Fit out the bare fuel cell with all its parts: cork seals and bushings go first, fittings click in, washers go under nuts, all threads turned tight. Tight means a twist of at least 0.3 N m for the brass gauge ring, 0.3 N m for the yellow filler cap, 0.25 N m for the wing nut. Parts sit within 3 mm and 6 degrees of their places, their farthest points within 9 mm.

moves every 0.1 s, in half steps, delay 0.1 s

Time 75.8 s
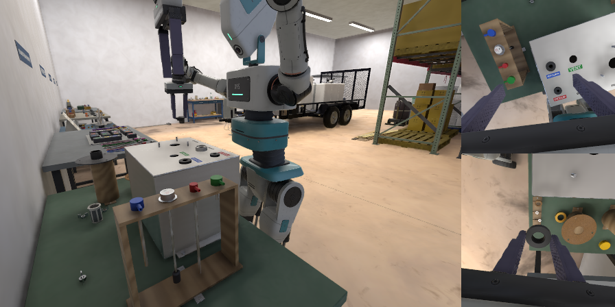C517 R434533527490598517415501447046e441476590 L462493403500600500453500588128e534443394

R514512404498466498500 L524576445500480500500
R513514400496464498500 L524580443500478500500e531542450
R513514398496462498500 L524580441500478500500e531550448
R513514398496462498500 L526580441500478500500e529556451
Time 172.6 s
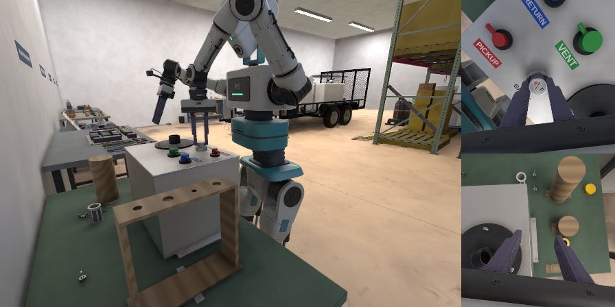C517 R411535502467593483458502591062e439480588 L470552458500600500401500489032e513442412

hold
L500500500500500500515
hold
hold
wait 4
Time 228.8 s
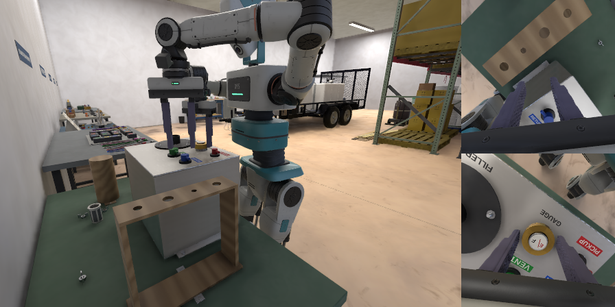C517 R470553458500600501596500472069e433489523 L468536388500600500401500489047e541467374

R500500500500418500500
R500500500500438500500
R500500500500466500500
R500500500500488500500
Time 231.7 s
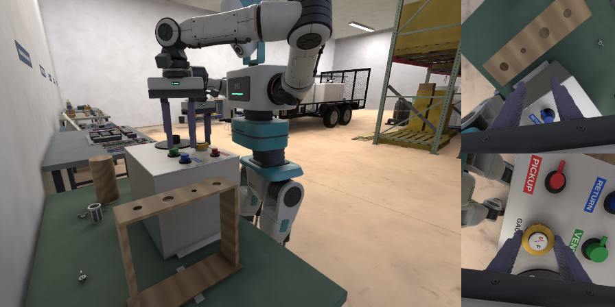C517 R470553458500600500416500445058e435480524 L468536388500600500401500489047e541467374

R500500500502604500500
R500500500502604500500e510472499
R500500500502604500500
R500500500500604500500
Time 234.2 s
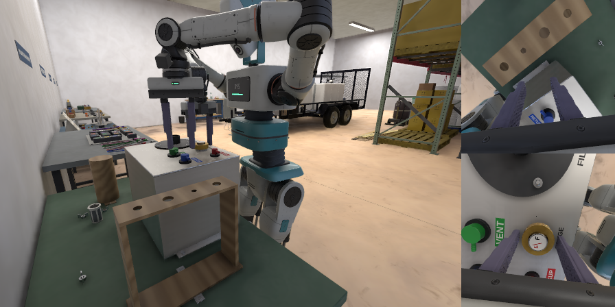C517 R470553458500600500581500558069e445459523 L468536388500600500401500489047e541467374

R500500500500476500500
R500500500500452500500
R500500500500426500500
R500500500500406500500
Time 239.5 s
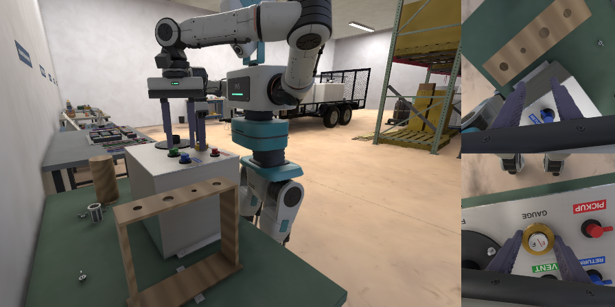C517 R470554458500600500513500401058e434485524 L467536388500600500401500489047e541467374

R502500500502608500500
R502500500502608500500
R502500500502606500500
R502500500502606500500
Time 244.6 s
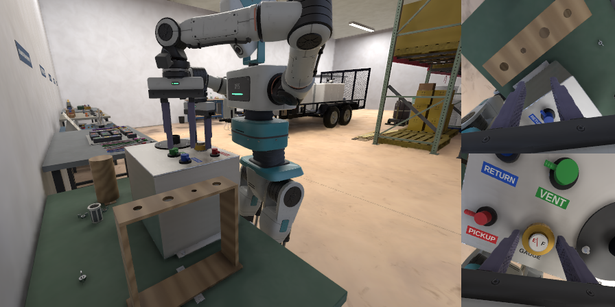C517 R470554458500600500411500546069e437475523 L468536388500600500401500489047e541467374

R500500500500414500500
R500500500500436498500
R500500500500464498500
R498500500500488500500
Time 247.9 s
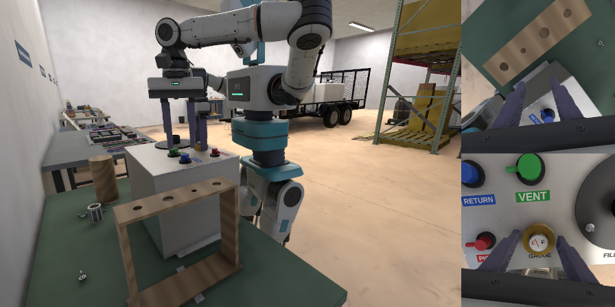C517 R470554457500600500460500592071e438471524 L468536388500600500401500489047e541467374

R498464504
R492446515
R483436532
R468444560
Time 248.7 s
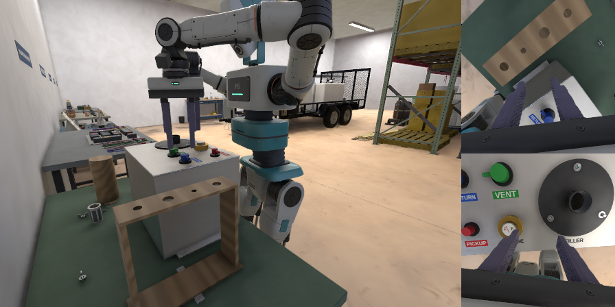C517 R460537477500600499460501592071e435465551 L468536388500600500401500489047e541467374

R477494543
R488498521
hold
hold
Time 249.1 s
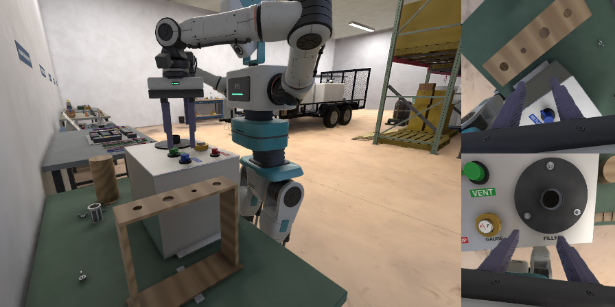C517 R456536485500600500460500592071e435466557 L468536388500600500401500489047e541467374

hold
hold
hold
B499500504
B499500512
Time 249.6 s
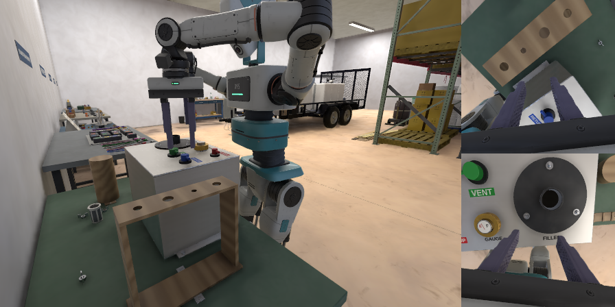C517 R456536485500600500460500592071e435466556 L468536388500600500401500489047e542467374

B498500521
B497500528
L502500498 B495500536
B494500544
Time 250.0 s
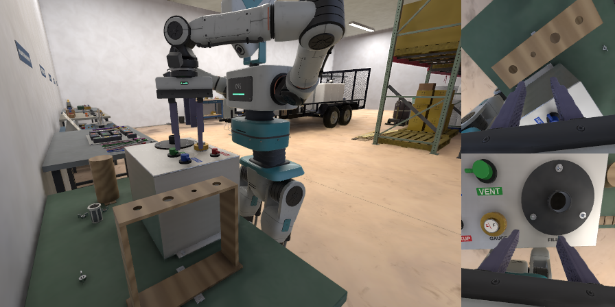C517 R458536479500600500454500589071e432466548 L477536383500600500402500482047e554467375

R502500498 B494500551
L502500500 B493500557
B493499562
B492499567
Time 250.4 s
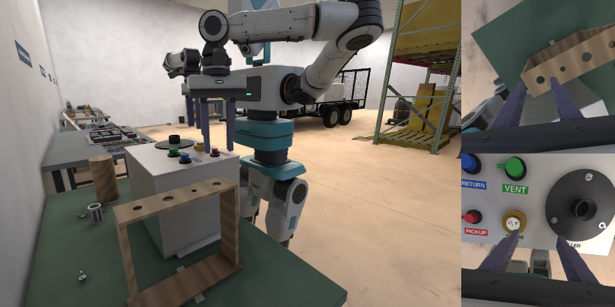C517 R466536467500600500440500580071e428466530 L500536376500600500406500467047e578467380

B491499572
B491500576
L502500500 B491500579
B490499581
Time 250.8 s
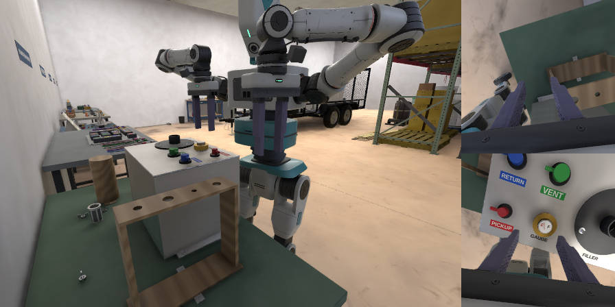C517 R479536453500600500424500565071e428466505 L532536372500600500415500447047e609467394

B490499582
B490499582
B490499582
B490499580
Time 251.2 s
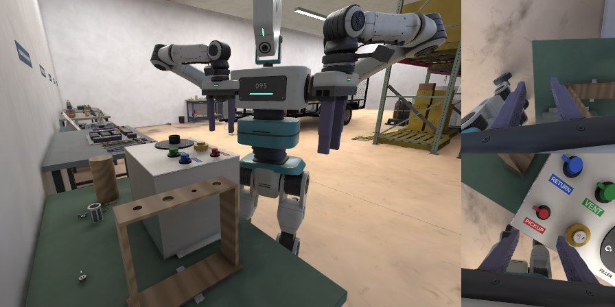C517 R496536442500600500410500544071e435466480 L568536376499600500431500427047e637467416

B491500578
B491500575
B492499571
B492499566
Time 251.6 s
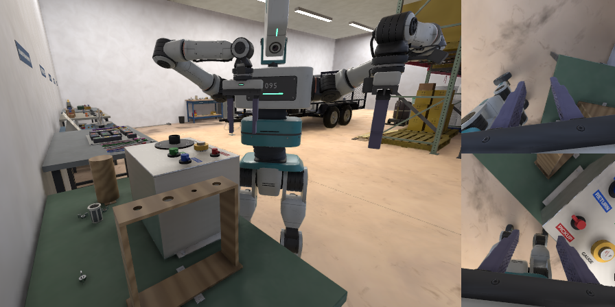C517 R516536435500600500402500522071e446466458 L601536388499600500450500413047e658468442

B493499561
B493500555
B494500548
B495500541
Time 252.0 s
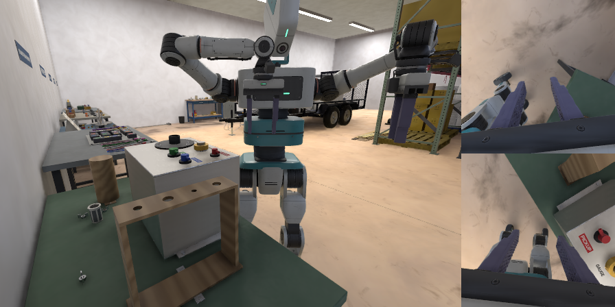C517 R531536433500600500400500504071e458466444 L623536402500600500466500406047e669467465

L498500498 B496500534
R498500500 B497500526
B498500517
R498500500 L498500498 B499500509
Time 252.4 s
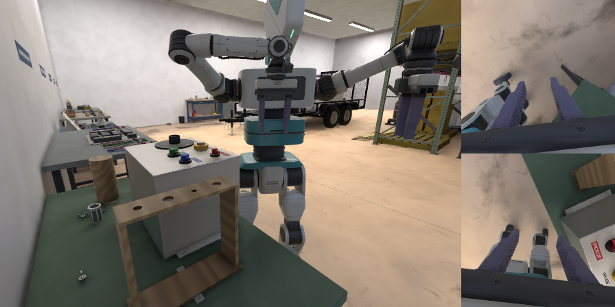C517 R539536433500600500400500495071e464466438 L634536411500600500475500403047e673467476

hold
L498500500
hold
hold
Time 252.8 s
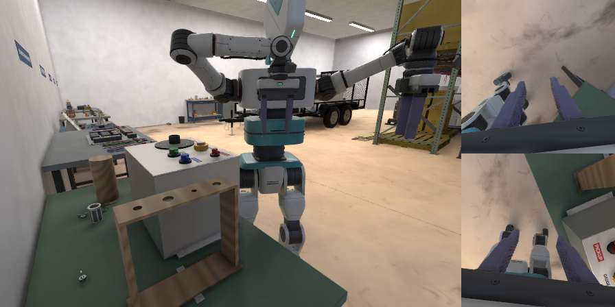C517 R539536433500600500400500494071e464466438 L634536411500600500476500403047e673467476

hold
B502500503
B507500512
B515500524
B523501537
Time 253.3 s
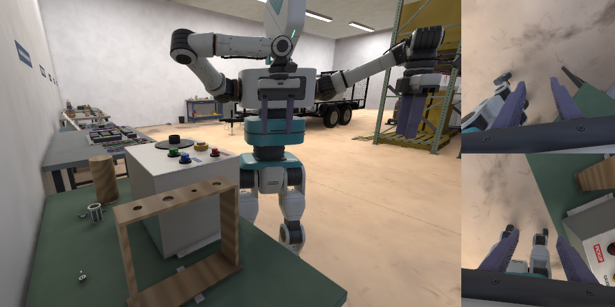C517 R541536431500600500400500491071e468466432 L637536412500600500479500402047e675467477

B531501548
R504500498 L504502500 B537502558
B541502566
B544503571
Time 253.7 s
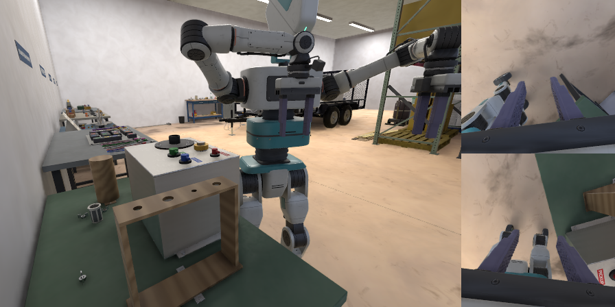C517 R558536417500600500403500476071e487466404 L655536412500600500494500400047e683467484

B547503574
L500500502 B548504576
B547504575
B544503571
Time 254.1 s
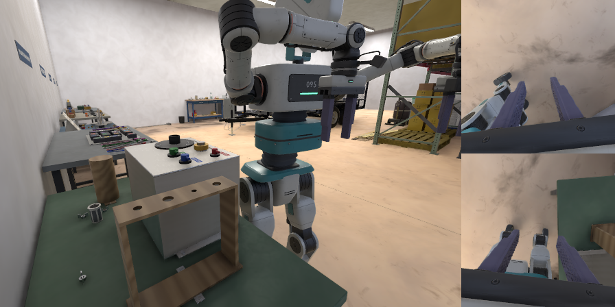C517 R585536401500600500411500455071e519466372 L681536419500600500517500401047e692468495

B540502566
B536502559
B531502549
L500500498 B524501538
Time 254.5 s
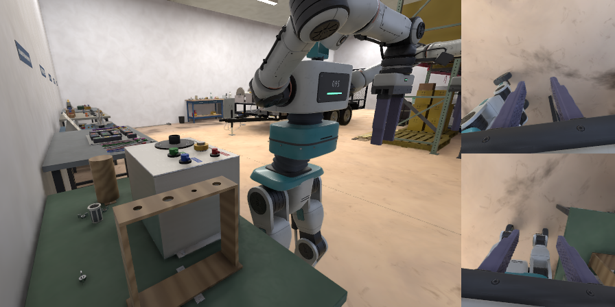C517 R611536392500600500421500438071e549466352 L701536429500600500535500406047e697468505

B516500526
R496500500 B508500513
L496498498
hold
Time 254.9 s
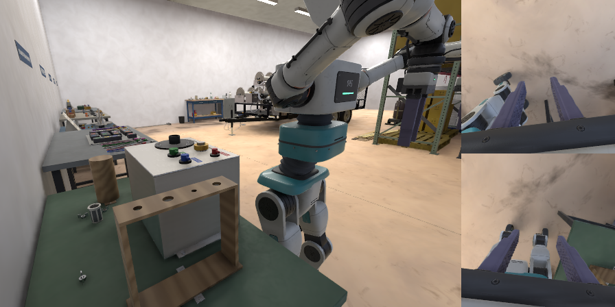C517 R620536391499600500426500433071e558466348 L708536432500600500541500409047e698467507

R498500500 L500500500
hold
hold
hold
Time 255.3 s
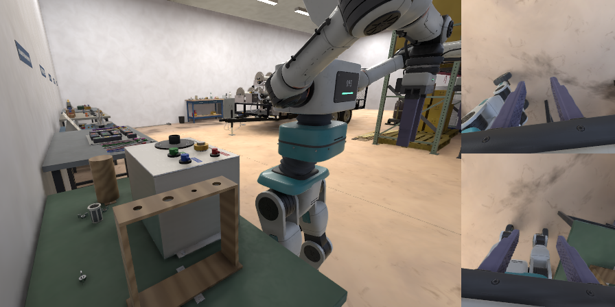C517 R619536391500600500425500433071e558466348 L708536432500600500541500409047e698467507

hold
B496500499
B487500497
B475500495
B463500493
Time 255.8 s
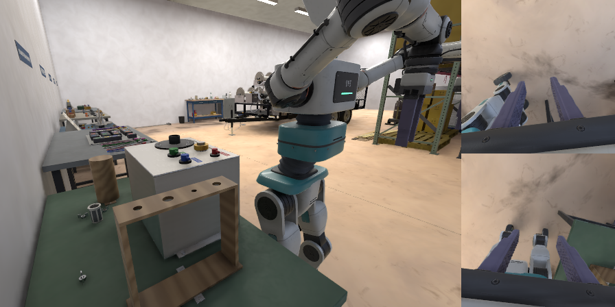C517 R617536393499600500425500434071e553466352 L705537434500600500541500409047e695467510

B453500490
B445501488
B440501487
B437501487
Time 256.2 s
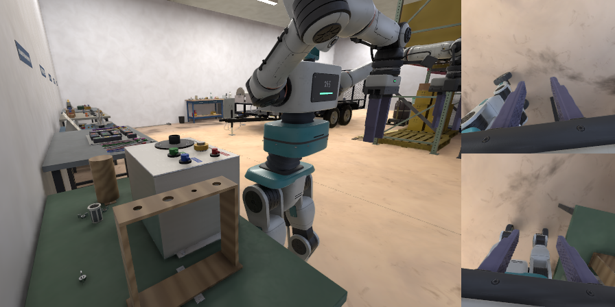C517 R600536407500600500423500436071e534466370 L690536446500600500538500407047e681467523

B436501487
B438501487
B443501488
B450500489
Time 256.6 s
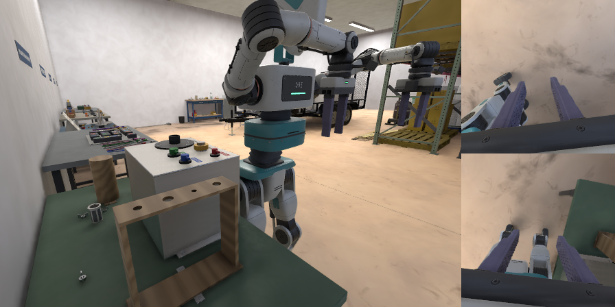C517 R579536427500600500420500439071e512466392 L670536462500600500534500406047e665467539

B459500491
B470500493
B482500496
B494500497
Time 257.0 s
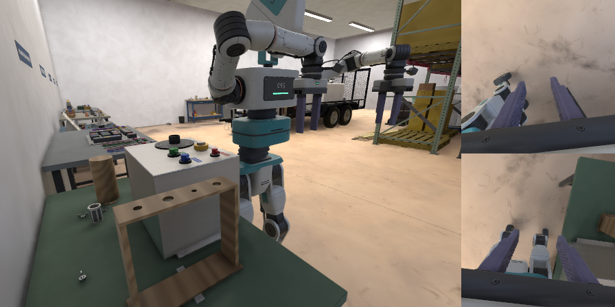C517 R566536439500600500419500441071e501466403 L658536472500600499532499405047e657467547

B508500490
B519500479
B521500476
B513500486
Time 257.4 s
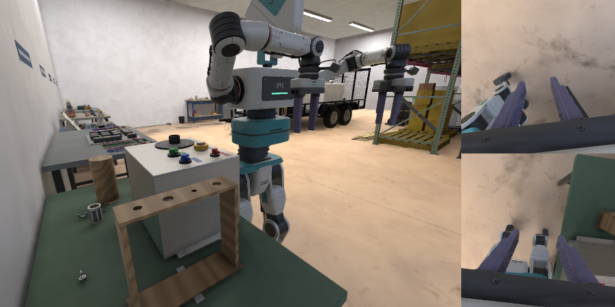C517 R566536434500600500417500445071e498466400 L659536463500600499528500404047e661467536

hold
hold
hold
hold
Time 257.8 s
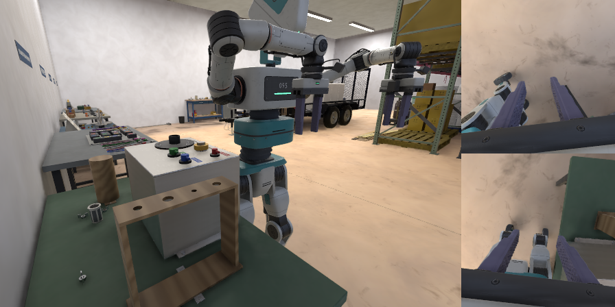C517 R566536433500600500416500446071e498466400 L659536460500600500526500404047e662467535

hold
hold
R485504494500498498463
R466508484500494498500
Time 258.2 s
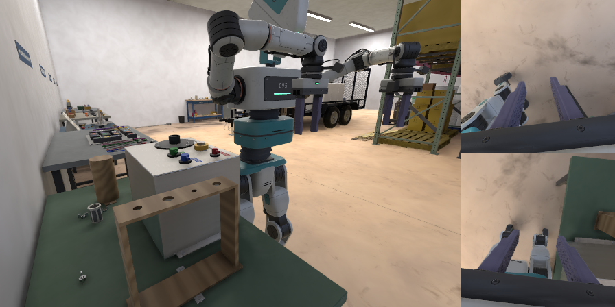C517 R566536432500600500416500446071e497467399 L660536459500600500527500404047e662467535

R441514472500490498500
R422520464500486496500
R411524460499484494500
R407524456499482494500
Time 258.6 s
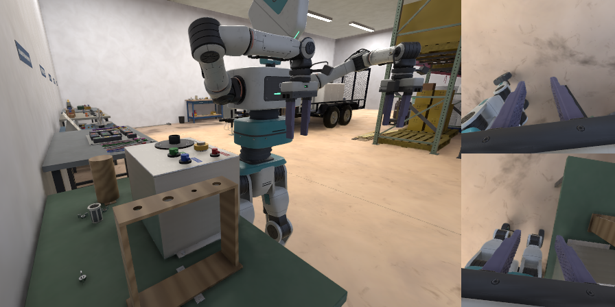C517 R552540426503600500421503439043e476474398 L660536459500600500526500404047e662467535

R404522454500482496500
R404520454498484498500
R404518454498486500500
R402516452500488502500
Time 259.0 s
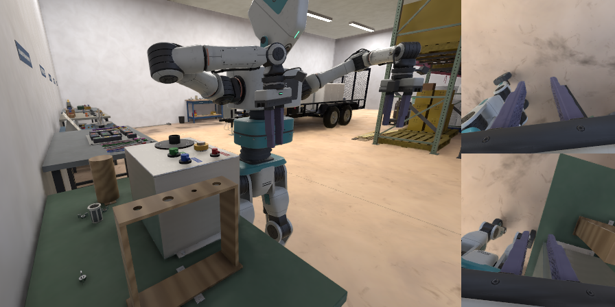C517 R531545416507600500430505429034e450487406 L659536459500600500526500404047e662467535

R402512452502490504500
R402508450502492504500
R402506448503494506500
R402504448503496510500
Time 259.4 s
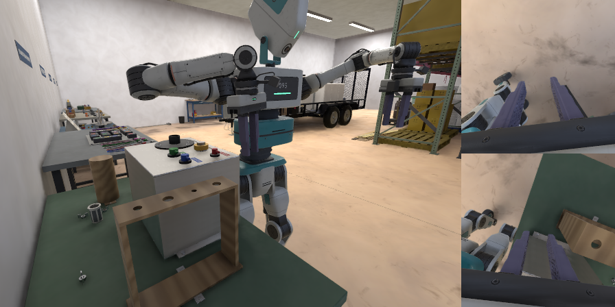C517 R510547405506600502435506424034e432497419 L660536459500600500526500404047e662467535

R402500448503498512500
R402498446503500512500
R402498446503500512500
R402498446503500512500e490516517 Le500500500
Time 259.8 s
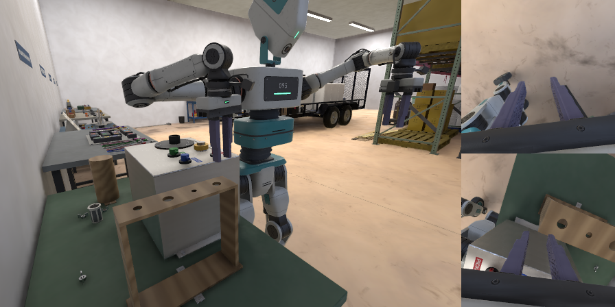C517 R489547394499600506436504423034e426501428 L660536459500600500526500404047e662467535

R402498446503498512500
R402500448505498511500
R398504453505498510500
R398506455503496508500
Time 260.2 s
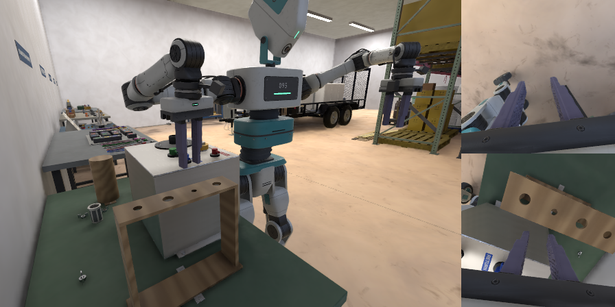C517 R467548383492599510437502423034e425503431 L660536459500600500526500404047e662467535

R397512461503494506500
R398518465502492502500
R398522469502492500500
R399526475502490498500
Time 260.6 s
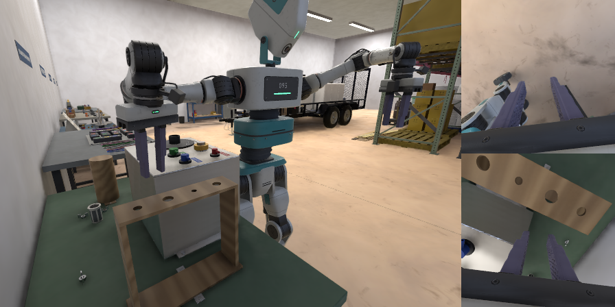C517 R445551375490599512441504420034e423504434 L660536459500600500526500404047e662467535

R399532479503490494500
R400534483503488494500e499506506
R400536483501488494500e502506498
R402540483499488492500
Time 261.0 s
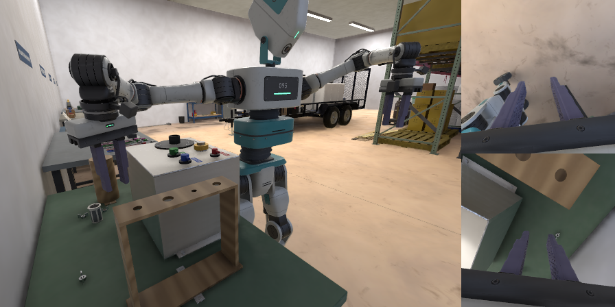C517 R423558372494599515448510415034e422505435 L659536459500600500526500404047e662468535

R406550486499488494500
R414560487500486498500
R426574490498488500500
R439586493496490504500
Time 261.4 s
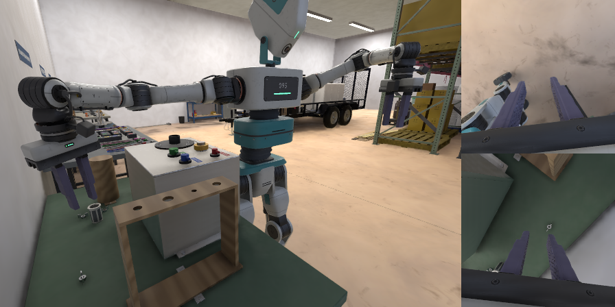C517 R403570370498599516457513411034e424503431 L659536459500600500526500404047e662467535

R453596497495490509500
R468602500493492511500
R480604502493492511500
R489604505493494511500
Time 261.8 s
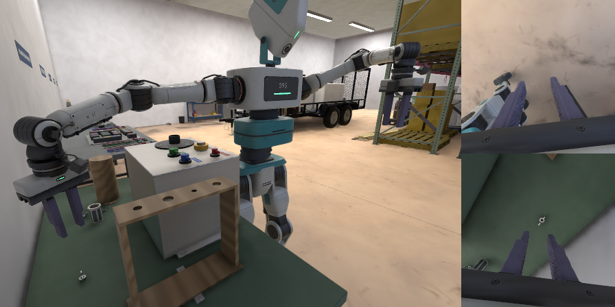C517 R394592370491599513462508408034e426503428 L660536459500600500526500404047e662467535

R493602507493496513500
R495594507493496511500
R496572504495496509500
R496548502497496506500e518512480
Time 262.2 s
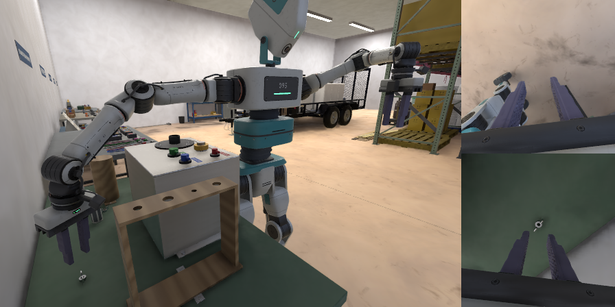C517 R392613372482598508465502406034e431504422 L660536459500600500526500404047e662467535

R498524500e509508493
Re502504500
hold
hold
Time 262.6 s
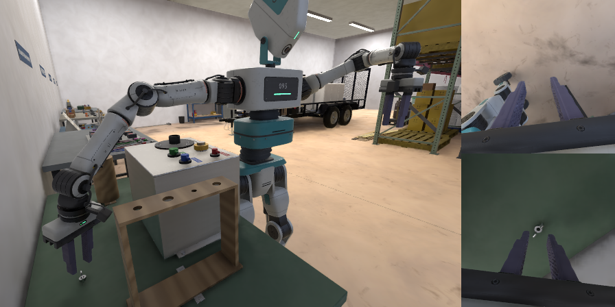C517 R392618372480598507466500406034e432505420 L659536459500600500526500404047e662468535

R498510500
R498522500
R496532500
R494534501500502500500
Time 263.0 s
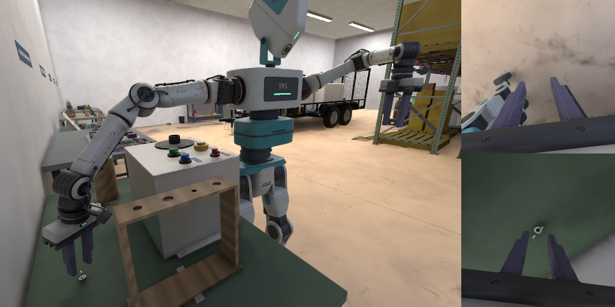C517 R392621372480598507466500406034e435508417 L660536459500600500526500404047e662468535

R494530503
R496526500e512528497
R496522500e508528499
R496520502e508526499
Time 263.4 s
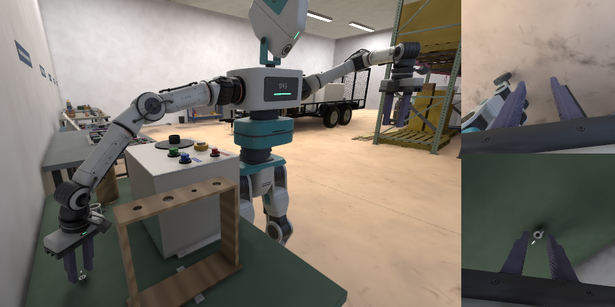C517 R391627373481598507465500406034e438515415 L660536459500600500526500404047e662468535

R498512500
hold
R500500500
R500500500500500500466
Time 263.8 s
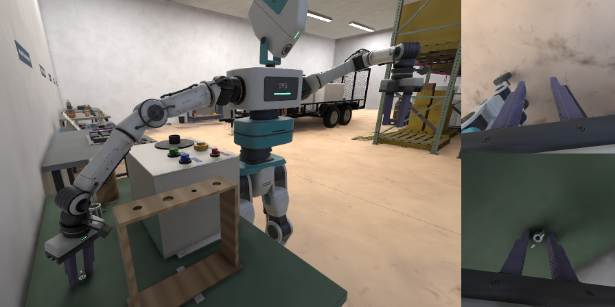C517 R390629373481598507465500406034e439517415 L660536459500600500526500404047e662468535

hold
hold
hold
hold
hold
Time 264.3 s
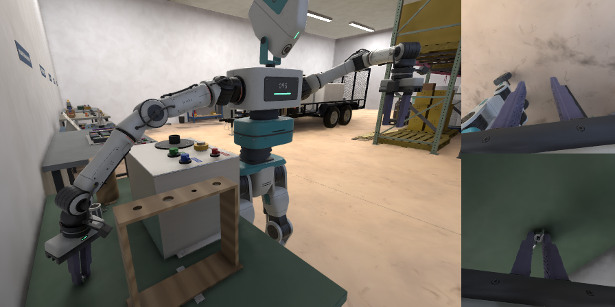C517 R390629373481598507465500406016e439517415 L660536459500600500526500404047e662468535

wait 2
R500484500
R500466500
R500446496500500498500
R499432488502500496500
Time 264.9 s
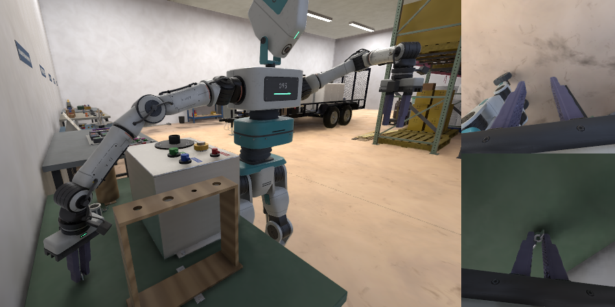C517 R390624373481598507466500406016e435510417 L660536459500600500526500404047e662468535

R497416476501502494500
R498406468501504494500
R500402466503504494500
R504400467503502494500
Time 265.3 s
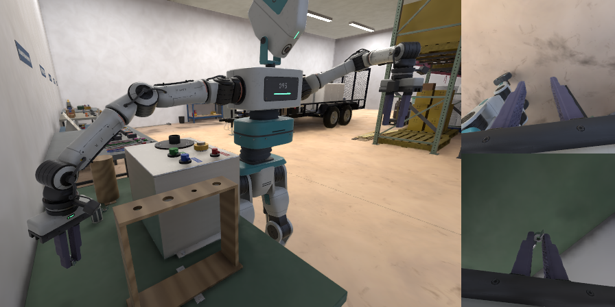C517 R390606367485599508464502407016e432505420 L659536459500600500526500404047e662468535

R519400476504500496500
R533402486506500499500
R546406497506500501500
R559414508506500503500
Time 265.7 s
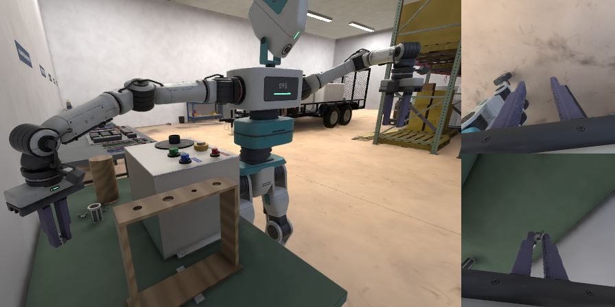C517 R395584363487599511464506407016e428501425 L659536459500600500526500404047e662468534

R570422516507498507500
R577430524507496507500
R583438527507496507500
R588444529507498507500
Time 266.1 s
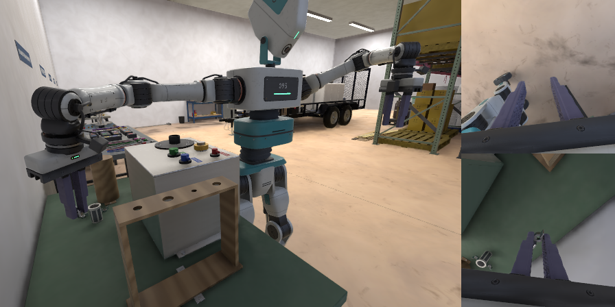C517 R410567367482597514465507407016e423501433 L660536459500600500526500404047e662468534

R594450528507498505500
R597456525
R601462523
R603466521
